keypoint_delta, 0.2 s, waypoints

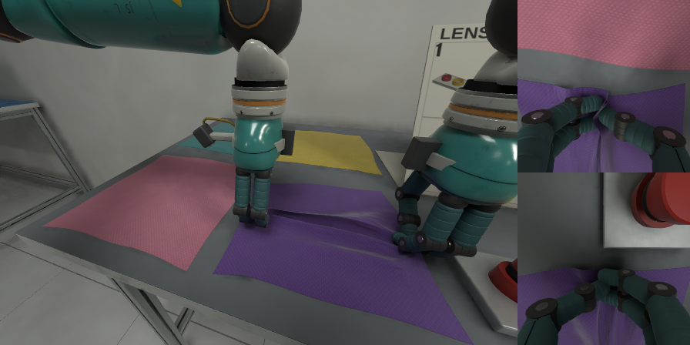R 198 195 151, 0 100 -1, -23 -1 -97, 0, tips 0 -2 139, 12 2 141, -12 2 142. L 0 195 202, 0 100 -2, 24 2 97, 0, tips 0 4 137, 12 -9 142, -12 -12 142. Base. Head 20 32. Camera 208, 0 53 85, 100 0 0

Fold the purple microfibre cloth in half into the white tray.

R500502500t500510496i500491496m500488495 L500501500500500501500500501t500491498i500511497m500512497 B500500500 E499500
